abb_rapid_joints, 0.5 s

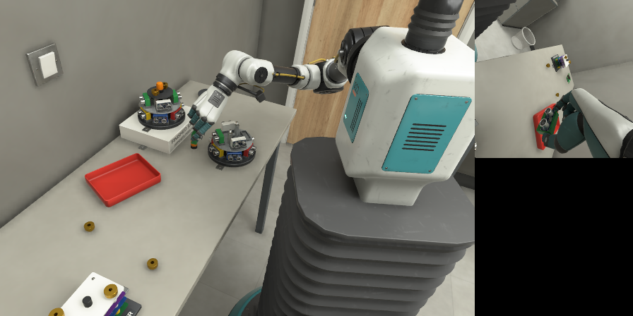R joints -9 55 136 64 -61 -52, 401 -253 165, 49 -9 -86, 19 98 1, 28, tips 15 17 124, 15 75 125, 6 45 63, -10 42 56, -22 42 51. Torso joints 378. Base. Camera 301 565 737, -2 -78 -63, -100 -3 7
MoveAbsJ [-8.9,54.8,136.3,63.5,-60.8,-52.2], vmax, fine, tool0;
g_MoveTo 28.1;
Set_thumb [14.7,16.8,124.4];
Set_index [14.6,74.9,125.2];
Set_middle [6.3,45.1,63.0];
Set_ring [-10.1,42.1,56.3];
Set_little [-21.8,41.6,51.3];
Set_torso [377.8];
Set_base [0.0,0.0,0.0];

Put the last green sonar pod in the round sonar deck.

MoveAbsJ [-8.8,54.7,136.4,63.4,-60.9,-52.1], vmax, fine, tool0;
g_MoveTo 13.1;
Set_thumb [15.0,28.7,122.2];
Set_index [15.9,63.2,123.4];
Set_middle [6.3,44.3,62.7];
Set_ring [-10.5,41.7,56.8];
Set_little [-21.2,40.7,51.9];
Set_base [-35.8,-82.3,-2.6];
